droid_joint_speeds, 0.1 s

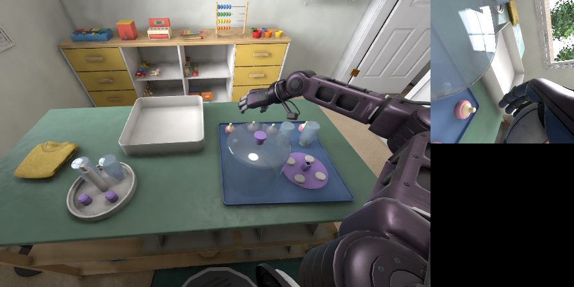R joints 92 78 -95 94 103 -41 -65, 541 -367 166, 49 -25 -84, 44 90 -1, 57, tips 12 5 105, 18 74 106, 3 74 105, -11 74 102, -23 76 92. Torso joints 589. Base. Head -24 47. Camera 123 -35 545, 62 -27 -73, -40 -92 0

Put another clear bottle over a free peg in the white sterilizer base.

[-0.19, 0.50, 0.09, -0.05, 0.37, 0.08, -0.63, 0.29, 0.000, 0.000, 0.000, 0.000, 0.000, 0.000, 0.000, 0.000, 0.000, 0.000, 0.000, 0.000, 0.000, 0.000, 0.000, 0.000, 0.000, 0.000, 0.00, 0.00, 0.00]
